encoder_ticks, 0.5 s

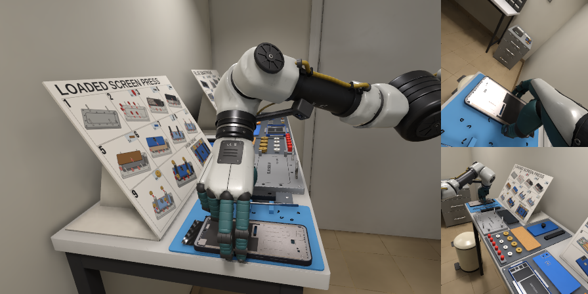R joints 47 41 62 63 -89 -57, 559 -487 13, 1 -1 -100, 73 68 0, 70, tips 15 3 124, 23 88 125, 6 88 125, -10 43 56, -22 41 51. Torso joints 273. Base. Camera 731 -255 240, -51 -80 -31, -83 55 -6
2580,2519,2757,2770,1039,1397,70,15,3,124,23,88,125,6,88,125,-10,43,56,-22,41,51,273,0,0,2048

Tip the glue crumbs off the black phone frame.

2574,2528,2757,2781,1039,1393,75,15,0,124,23,92,125,6,92,125,-11,42,56,-21,41,52,273,0,0,2048
